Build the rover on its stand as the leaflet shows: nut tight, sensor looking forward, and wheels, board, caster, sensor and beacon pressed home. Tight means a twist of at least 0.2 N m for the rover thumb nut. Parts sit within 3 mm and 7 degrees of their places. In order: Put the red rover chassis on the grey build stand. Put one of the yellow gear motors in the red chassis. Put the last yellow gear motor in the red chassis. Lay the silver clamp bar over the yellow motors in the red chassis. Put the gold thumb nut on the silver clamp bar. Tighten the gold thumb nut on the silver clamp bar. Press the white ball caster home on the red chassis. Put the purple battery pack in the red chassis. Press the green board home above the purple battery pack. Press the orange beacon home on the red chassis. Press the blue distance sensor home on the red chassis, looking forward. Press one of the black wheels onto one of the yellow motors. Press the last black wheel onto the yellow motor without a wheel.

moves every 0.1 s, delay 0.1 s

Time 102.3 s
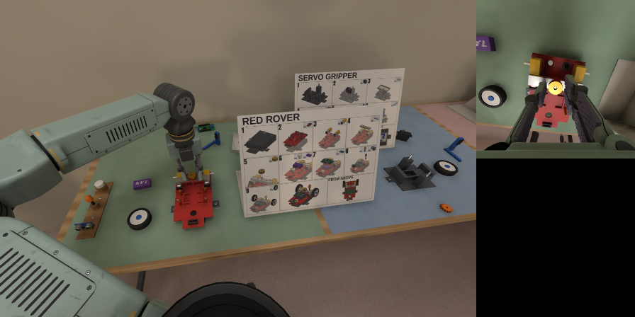C545 R462622356500600500586500551032e415552279 E492545

R500500500500443500500e502491499
R500500500500441500500e500498499
R500500500500441500500e497508500
R500500500500443500500
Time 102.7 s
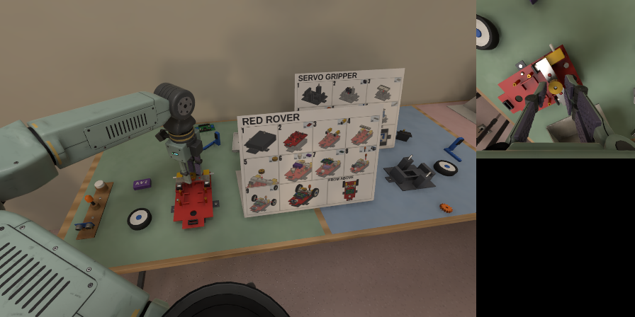C545 R462622356500600500517500599032e416551279 E492545

R500500500500445500500e502493499
R500499500500456500500
R500500500500470500479
R500500500500485500500
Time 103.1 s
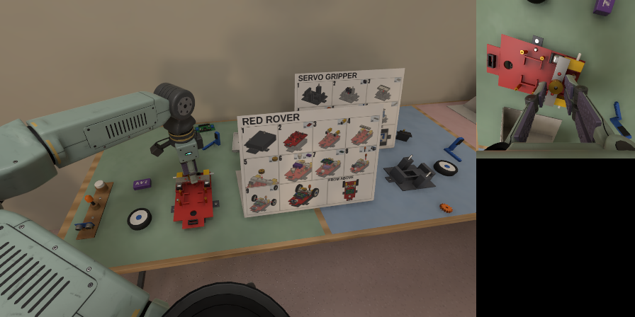C545 R462622356500600500447500585032e417548279 E492545

hold
hold
hold
hold
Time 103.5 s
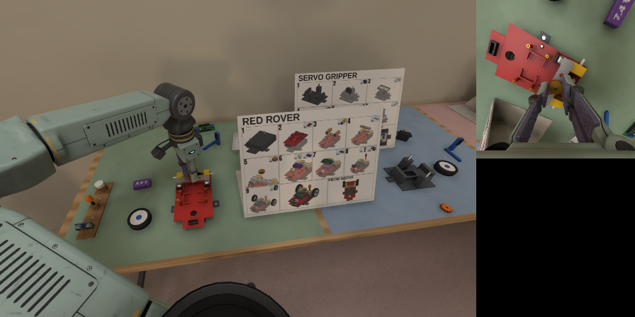C545 R462622356500600500441500581023e417548279 E492545

hold
hold
R500500500500525500500
R500500500500550500500
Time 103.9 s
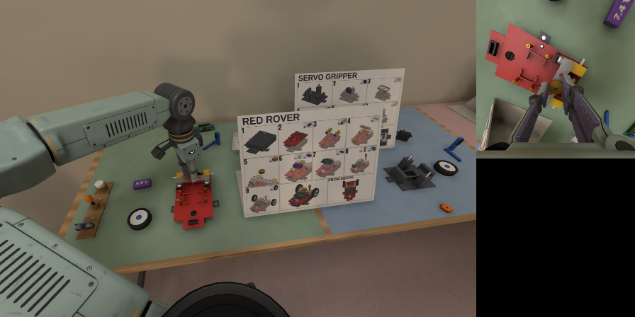C545 R462622356500600500445500583023e417549279 E492545

R500500500500558500500
R500500500500558500500
R500500500500559500500e495517501
R500500500500560500500
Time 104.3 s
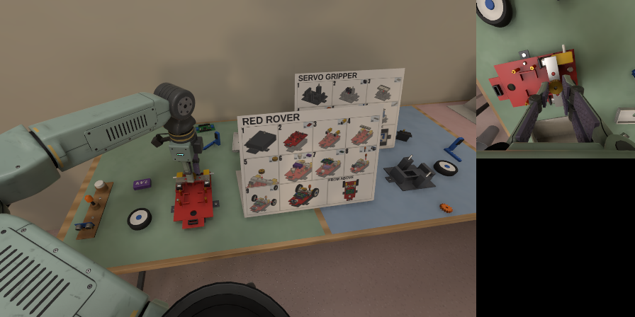C545 R462622356500600500527500596023e415555279 E492545

R500500500500561500500
R500500500500560500500
R501500500500560500500
R501500500500560500500
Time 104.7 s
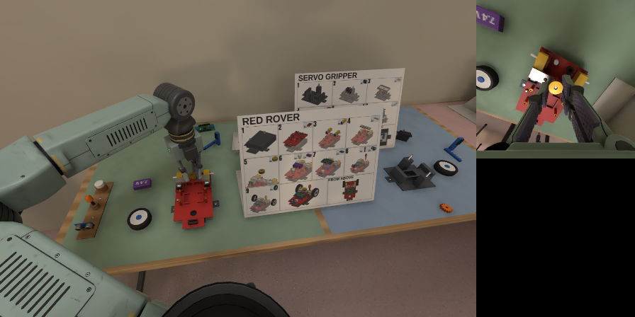C545 R462622356500600500592500539023e413561280 E492545

R501500500500561500500
R501500500500560500500e498515502
R501500500500560500500
R501500500500561499500
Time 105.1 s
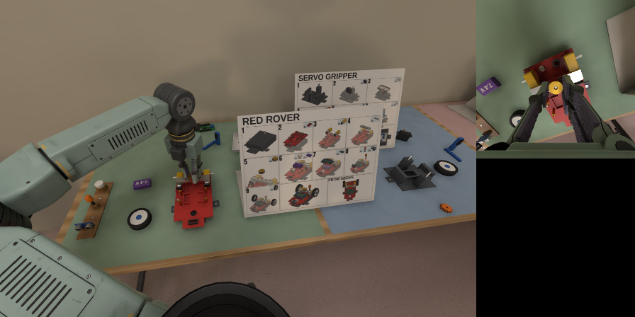C545 R462622356499600500588501452023e413566280 E492545

R501500500500560500500
R500500500500560500500
R501500500499561500500
R501500499499560500500
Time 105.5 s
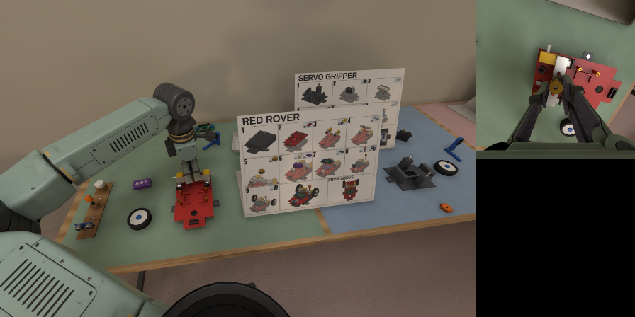C545 R462622356500600500517500401023e412570281 E492545

R501500499500560500500
R501500499500559500500
R501500499500560500500
R500500499499559500500
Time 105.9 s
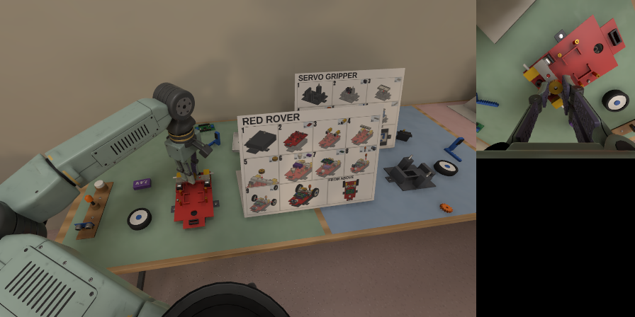C545 R462622356500600501434500425023e412573281 E492545

R500500499499560500500
R501500499500560500500
R501500499500560500500
R501500499500555500500e500508502
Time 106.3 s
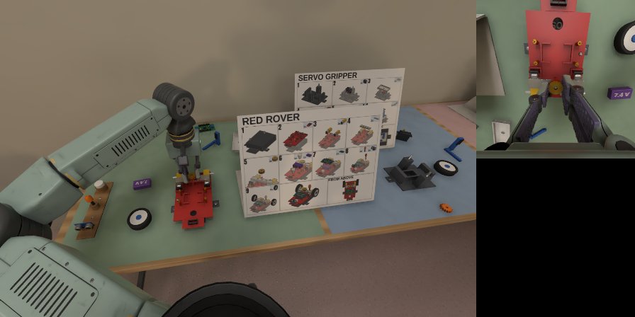C545 R462622356500600501400500505023e412575282 E492545

R500500500500535500500
hold
hold
R500500499500500500500
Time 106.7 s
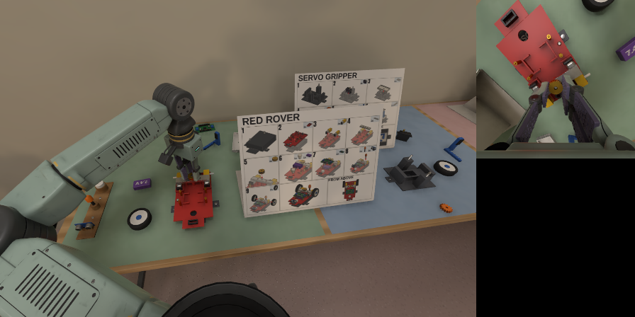C545 R462622356500600500411500546023e412577282 E492545

R500500499500500500514
R500500500500500500509
hold
hold
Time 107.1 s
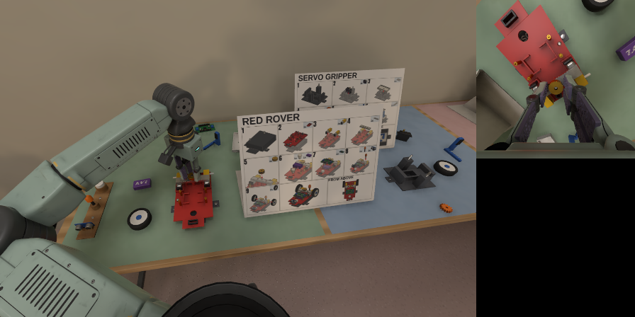C545 R462622356500600500411500546032e412577282 E492545

R500500500500496500500
R500500500500476500500
R500500500500454500500
R500500500499443500500
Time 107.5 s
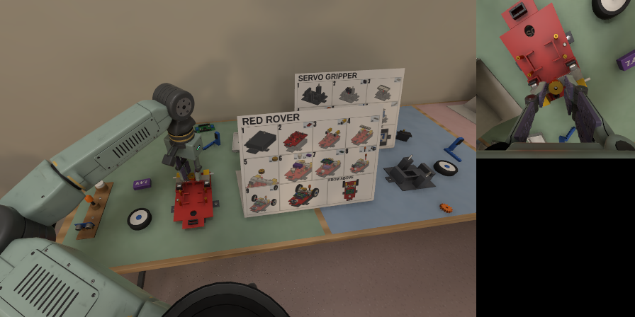C545 R462622356500600501401500512032e412576282 E492545

R500500499499443500500
R500500500500442500500
R500500500500442500500e500495499
R500500500500442500500
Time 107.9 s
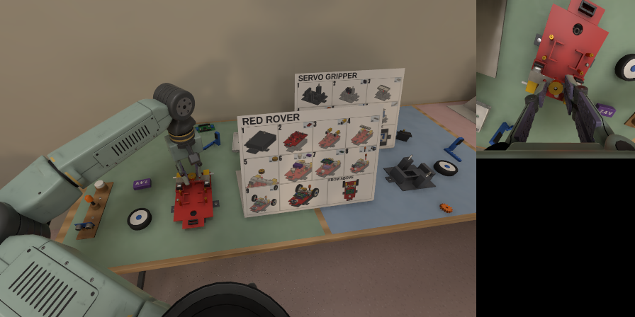C545 R462622356500600500427500432032e412573282 E492545

R500500500500443500500
R500500500500441500500
R500499500500441500500e500495499
R500499500500441500500
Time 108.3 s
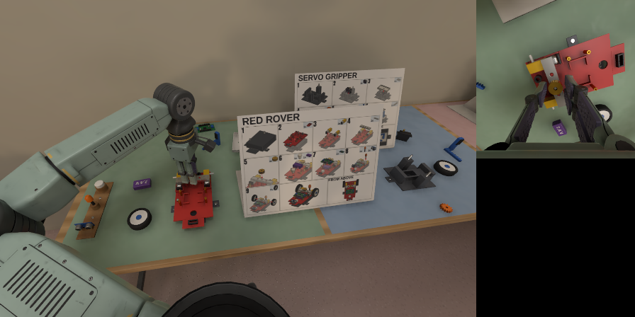C545 R462622356500600500504500400032e412570281 E492545

R500500500500442500500
R500500500500442500500
R500500500500441500500
R500500500500441500500
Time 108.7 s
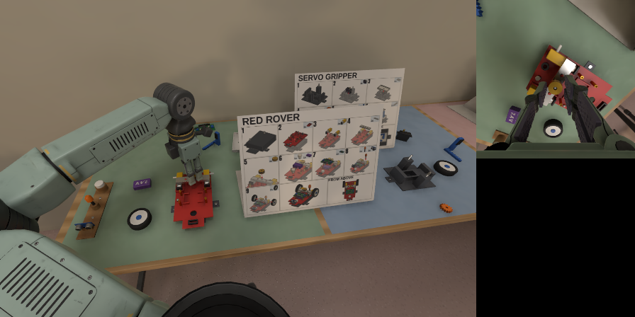C545 R462622356500600500579500439032e413566281 E492545

R500500500500442500500
R500499500500442500500e501493499
R500500500500441500500
R500500500500442500500
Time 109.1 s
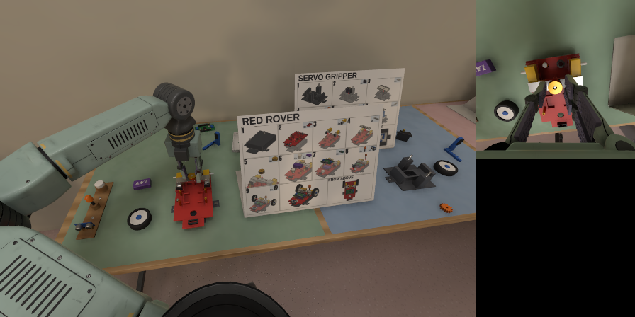C545 R462622356500600500598500520032e413562280 E492545

R500500499500441500500
R500499500500442500500
R500500500500441500500
R500500500500442500500
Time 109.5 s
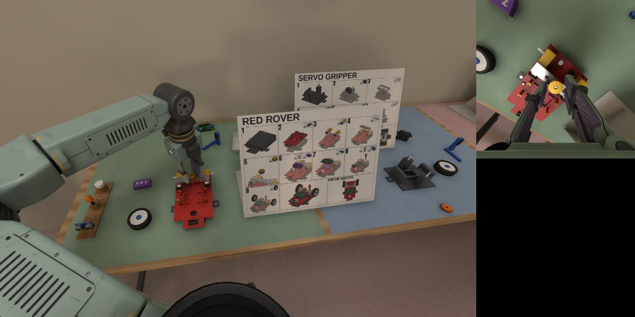C545 R462622356500600500547500588032e414556279 E492545

R500500500500442500500e503488499
R500499500500441500500
R500500500500444500500
R500500500500457500500
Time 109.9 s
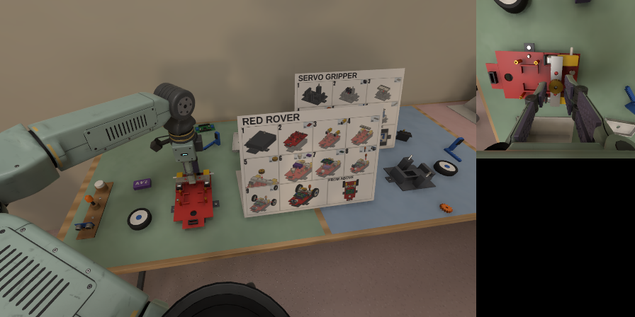C545 R462622356500600500465500594032e416550279 E492545

R500500500500470500479
R500500500500486500500
hold
hold
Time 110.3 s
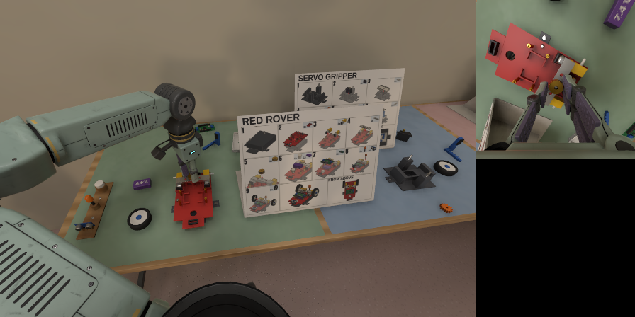C545 R462622356500600500440500580024e417548279 E492545

hold
hold
hold
hold
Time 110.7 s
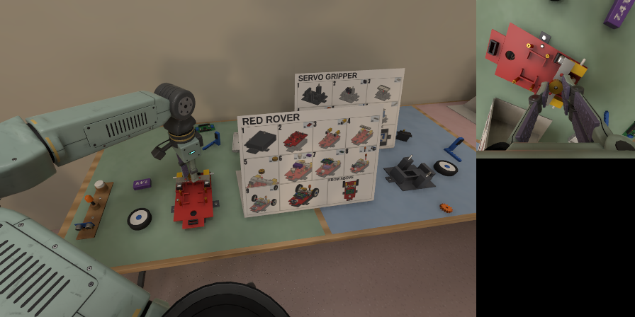C545 R462622356500600500440500580023e417548279 E492545

R500500500500522500500
R500500500500545500500e495515501
R500500500500553500500
R500500500500553500500
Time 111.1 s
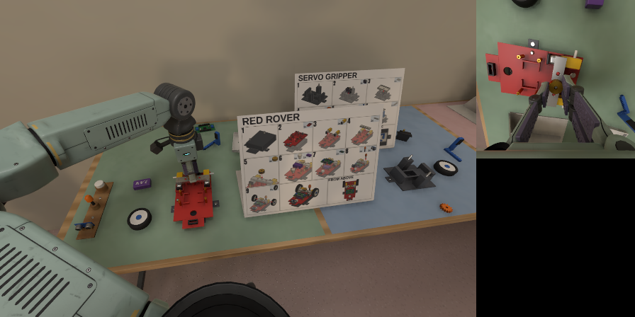C545 R462622356500600500488500599023e415552279 E492545

R500500500500555500500
R500500500500555500500
R500500500500555500500
R500500500500554500500
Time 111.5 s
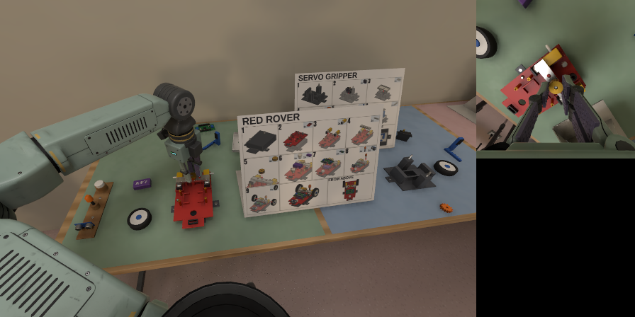C545 R462622356500600500564500577023e414557279 E492545

R501500500500555500500e497515502
R501500500500554500500
R501500500500554500500
R501500500500554500500
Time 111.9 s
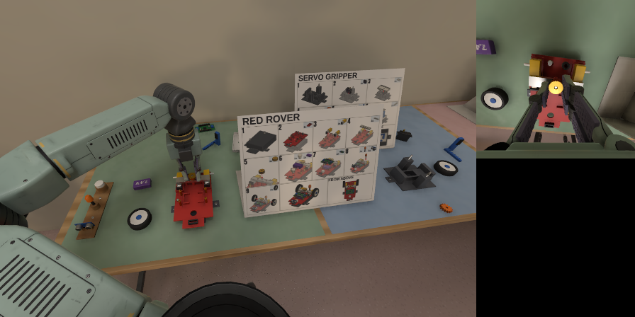C545 R462622356500600500600500508023e413563280 E492545

R501500500500556500500
R501500500500555500500
R501500500499556500500
R501500499499556500500
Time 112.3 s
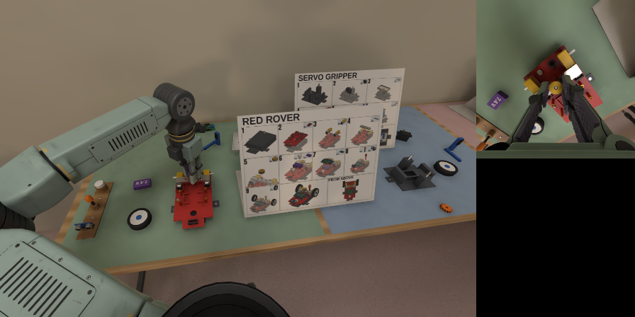C545 R462622356500600500574500433023e413567281 E492545

R500500500500555500500
R500500499500552499500
R500500499500532500500
R501500499500512500500
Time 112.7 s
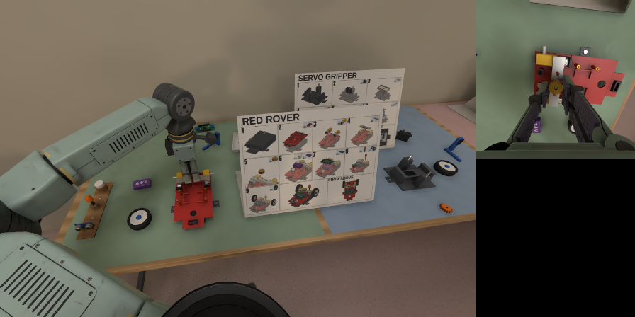C545 R462622356500600501516501401023e412569281 E492545

hold
R501500499499501500500
hold
R501500499499504500500
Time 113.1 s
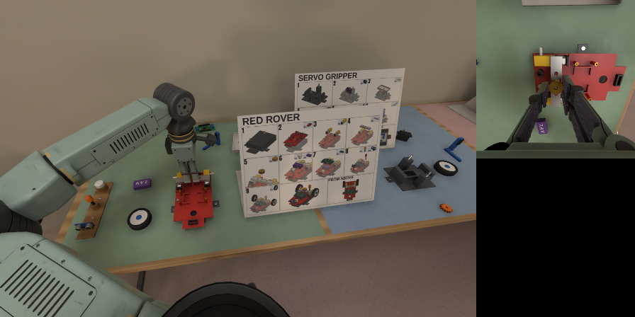C545 R462622356500600500514501401023e412569281 E492545

R501500499499522500500e499507501
R501500499500541500500
R501500499500551500500
R500500500499553500500
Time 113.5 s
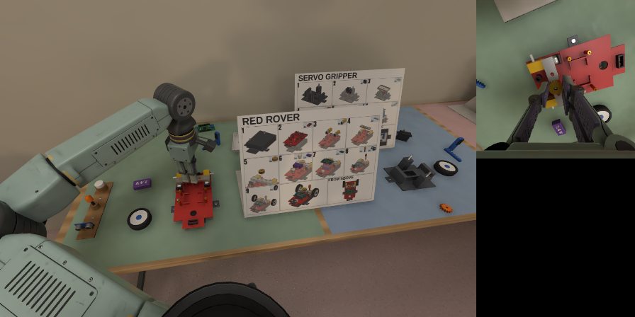C545 R462622356499600501465501406023e412572281 E492545

R500500500499554500500
R500500499500549500500
R500500500500532500500
hold
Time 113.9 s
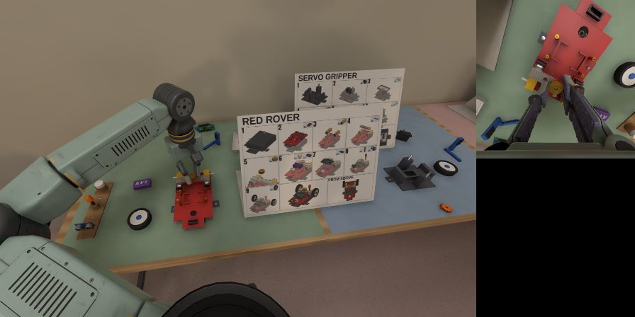C545 R462622356500600501415500448023e412574281 E492545

hold
R500500499500501500500
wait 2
R500500499500500500514
R500500499500500500509
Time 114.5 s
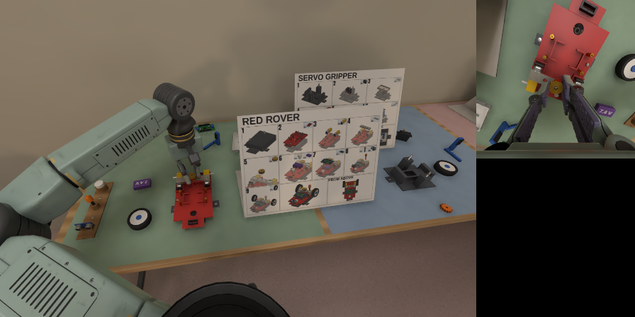C545 R462622356500600500414500449023e412574281 E492545

R500500500
hold
R500500500500497500500
R500500500500477500500
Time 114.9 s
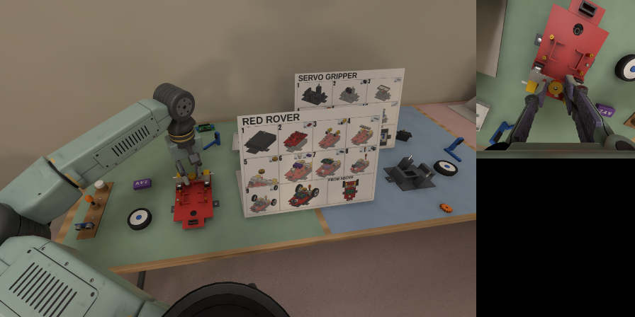C545 R462622356500600500414500449032e412574281 E492545

R500500500500456500500
R500500500500445500500
R500500500500444500500e500496500
R500500500500444500500
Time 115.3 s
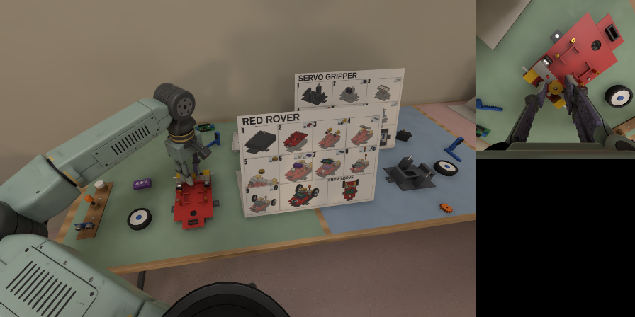C545 R462622356500600500462500408032e412571281 E492545

R500500500500443499500
R500500500500444500500
R500500500500444500500
R500499500500444500500
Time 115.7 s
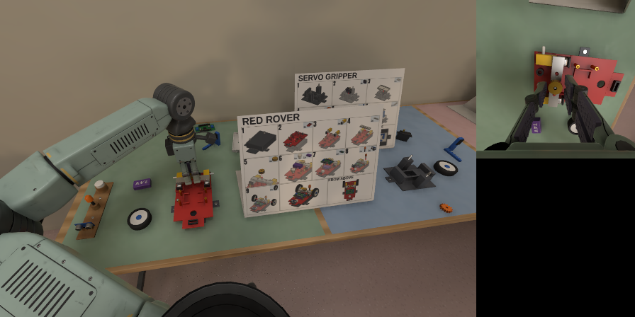C545 R462622356500600500543500410032e412568281 E492545

R500499500500443500500
R500500500500443500500
R500500500500443500500e500494498
R500500500500444500500
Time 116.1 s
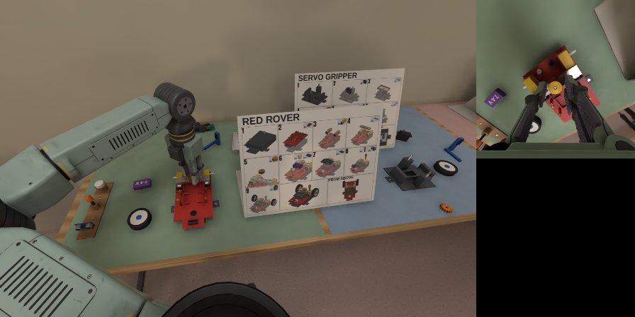C545 R462622356500600500596500473032e413564280 E492545

R500500500500444500500
R500500500500445500500
R500500500500445500500
R500500500500458500500
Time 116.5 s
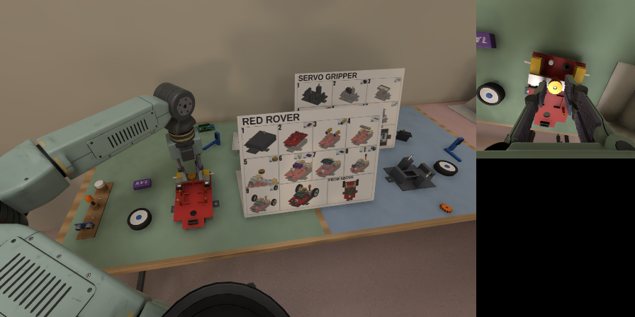C545 R462622356500600500585500553032e414560280 E492545

R500500500500472500479
R500500500500486500500
hold
hold
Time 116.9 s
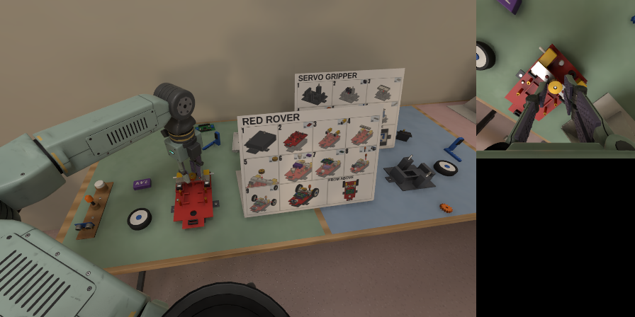C545 R462622356500600500560500580024e414558280 E492545

R500499500
hold
hold
hold
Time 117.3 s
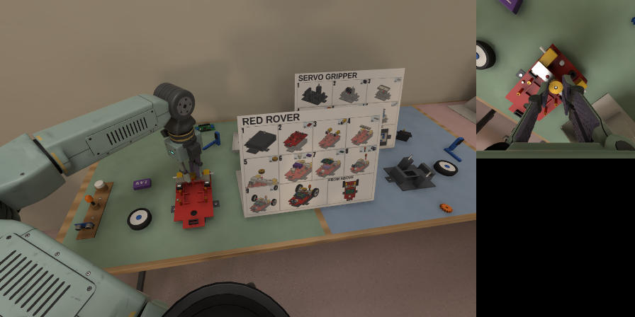C545 R462622356500600500560500580023e414558280 E492545

hold
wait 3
R500499500500521500500
R500499500500543500500
R501499499500553500500
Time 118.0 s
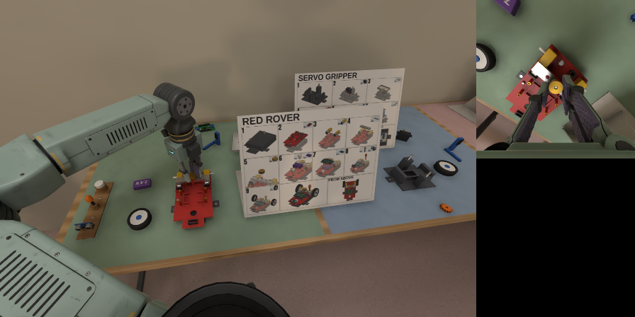C545 R462622356500600500575500566023e414559280 E492545

R501499499500555500500e497514501
R501500500500553500500
R501500500500549499500
R501500499500532499500
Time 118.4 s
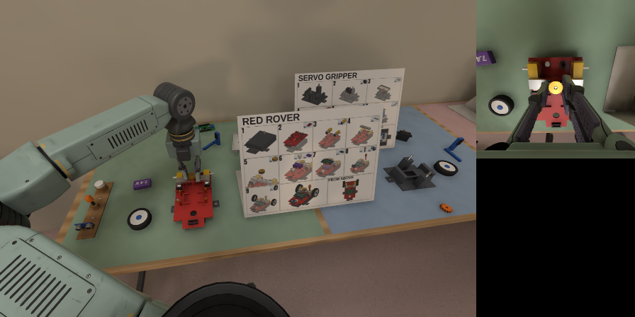C545 R462622356499600500600501494023e413564280 E492545

hold
R501500500
hold
R501500500500500500515
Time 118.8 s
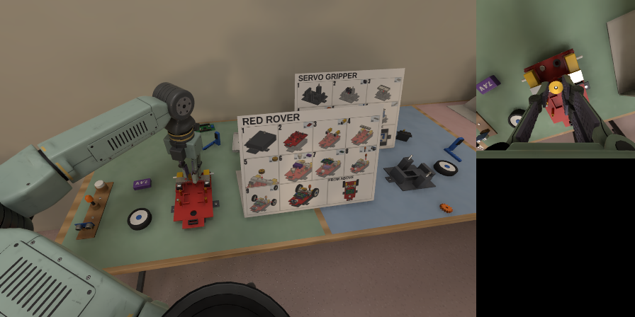C545 R462622356500600500597500475023e413565280 E492545

R501500500500500500510
hold
hold
hold
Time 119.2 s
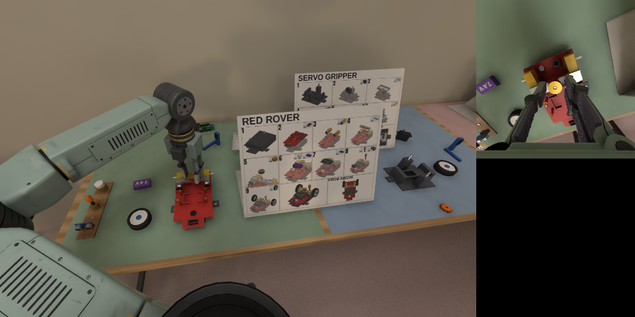C545 R462622356500600500597500475033e413565280 E492545

hold
hold
hold
R500501500
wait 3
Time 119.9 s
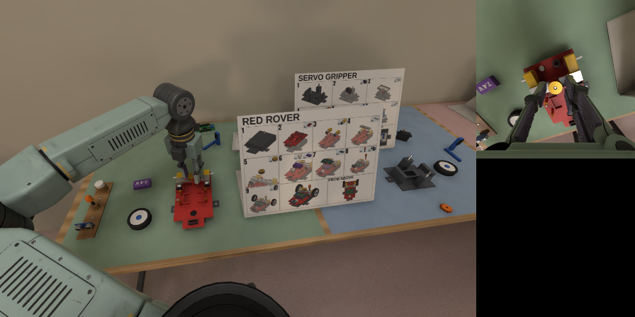C545 R462622356500600500597500475033e413565280 E492545

R495489500503500501500
R488479500507500503507
R473479501517500507500
R457486502526500512500
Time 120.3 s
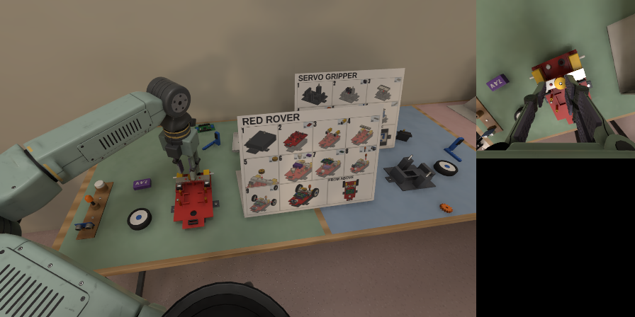C545 R456616356494599513597509476040e410562272 E492545

R445491502526499514500
R440493502520498513500
R438497501511498510500
R437500500503498508500
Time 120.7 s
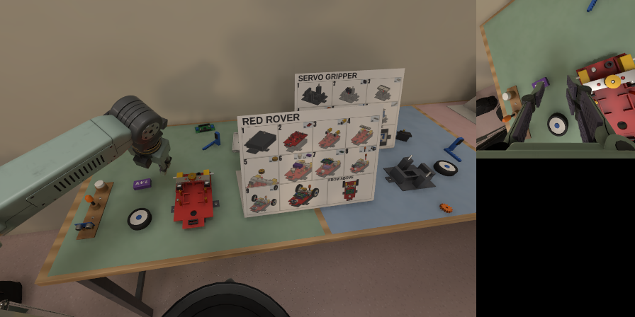C545 R431613357476588541593533484040e407564250 E492545

R436503500499498506500
R439505500496498503500
R441507499489497497500e499504507
R445510499483498491500
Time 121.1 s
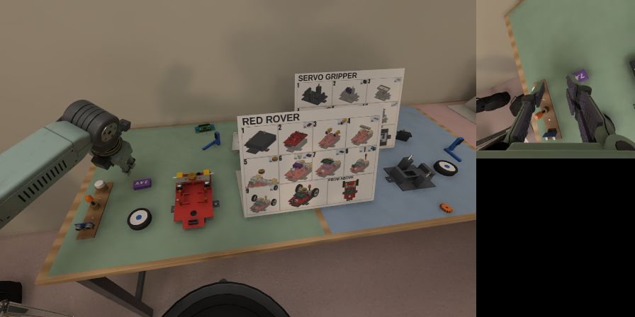C545 R404615357472590533593534484040e407565247 E492545

R454513499480499486500
R464513499480499484500
R474516499484499485500
R482519499488500488500
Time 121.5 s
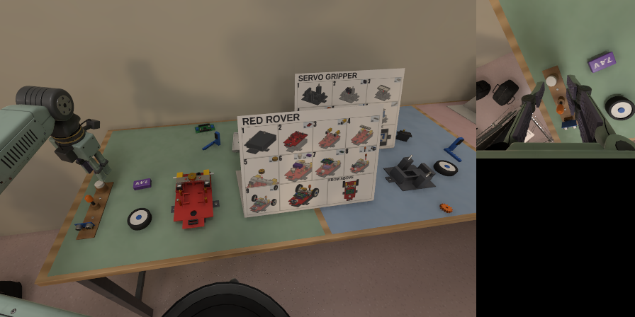C545 R387621356494600507598507479040e408567263 E492545

R490514499493500493500
hold
hold
hold
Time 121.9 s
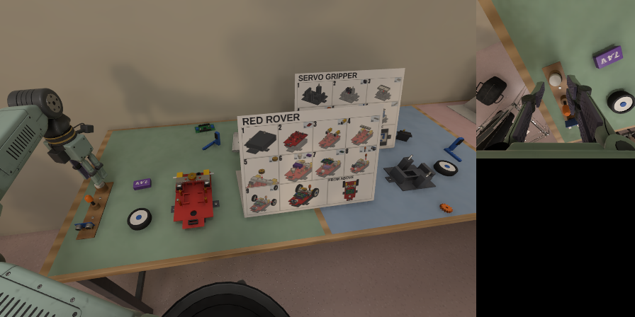C545 R385624356501600501598499479040e408569269 E492545

R500511501499500501500
R500522501
R500522501
R500514500
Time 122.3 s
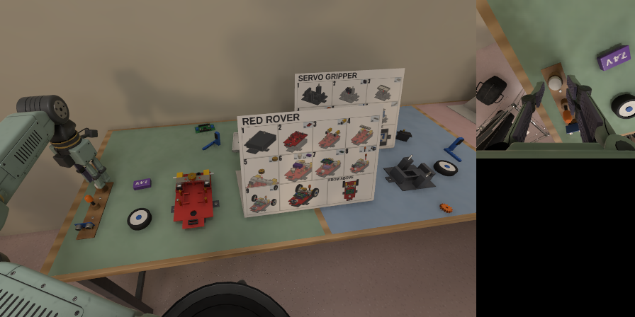C545 R385631356500600499598500479040e408572269 E492545

R500506500
R500502500
hold
R500500500500500500473
hold
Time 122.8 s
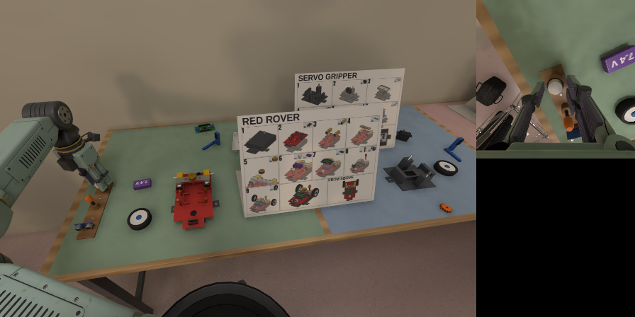C545 R385632356500600500598500479040e408573269 E492545

hold
hold
hold
hold
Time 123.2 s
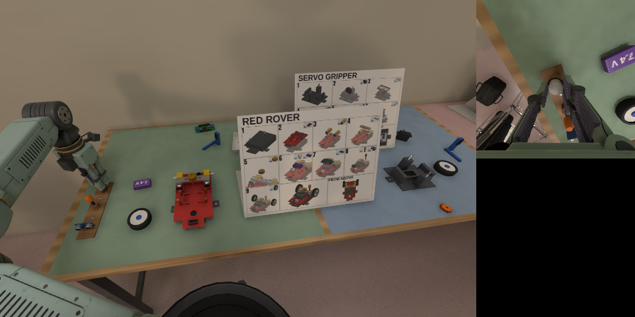C545 R385632356500600500598500479025e408573269 E492545

hold
hold
R500499500
R500493500
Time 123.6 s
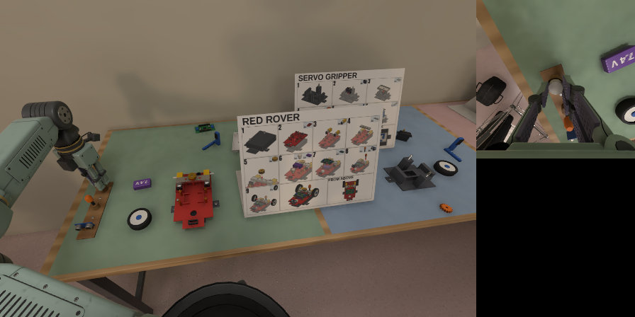C545 R385632356500600500598500479024e408573269 E492545

R500486500
R500481500
R500480500
R500480500
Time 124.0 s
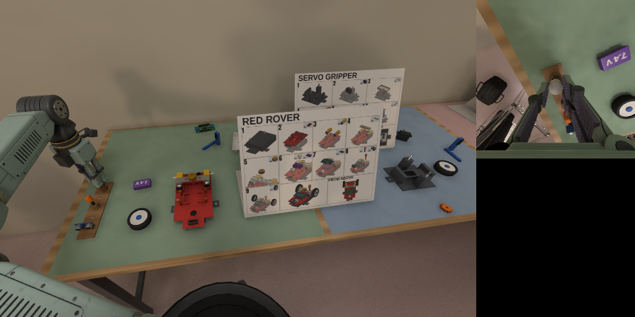C545 R385626356500600500598500479024e409569269 E492545

R500482500
R500490500
R500497500
hold
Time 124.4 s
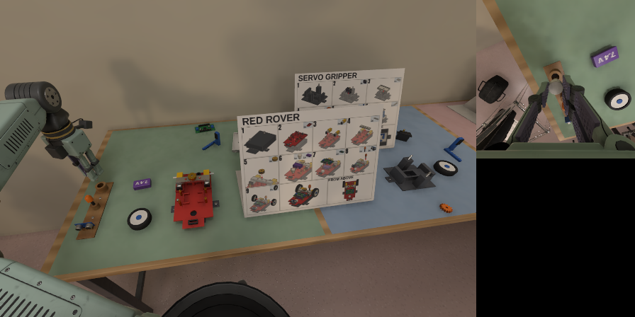C545 R385620356500600500598500479024e409567269 E492545

hold
R504491499503499503500
R510483497506499506500
R518480495511498510500
